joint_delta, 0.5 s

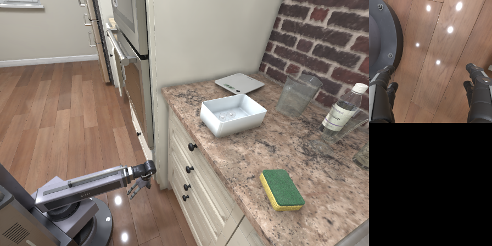R joints 38 4 4 4 -109 -20, 381 -238 182, -21 26 -94, 92 -26 -28, 126, tips 18 -74 147, 18 74 147, -18 74 147, -18 -74 147. Torso joints 83. Camera -81 -749 1313, 71 33 -63, 47 -88 7

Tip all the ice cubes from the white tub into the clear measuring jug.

R637500500532593795500i500500500m500500500r500500500
